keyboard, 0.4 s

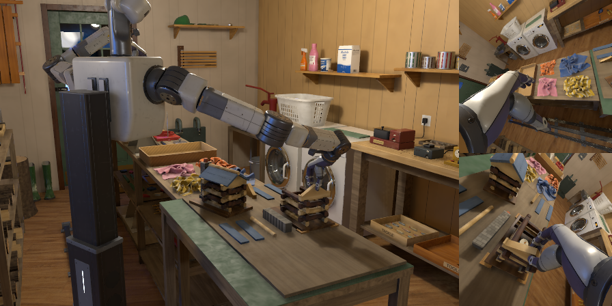R 336 507 1563, 0 100 0, -43 0 91, 13, tips 15 33 124, 23 61 125, 6 61 126, -10 43 56, -22 42 51. L -428 73 2013, 0 100 0, -58 0 -82, 96, tips 15 12 123, 21 -106 124, 4 -106 125, -13 -107 122, -28 -104 102. Base. Camera 685, 0 23 97, 100 0 0

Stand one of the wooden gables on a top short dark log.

R> a3 r1 w2 k5 l4 x13
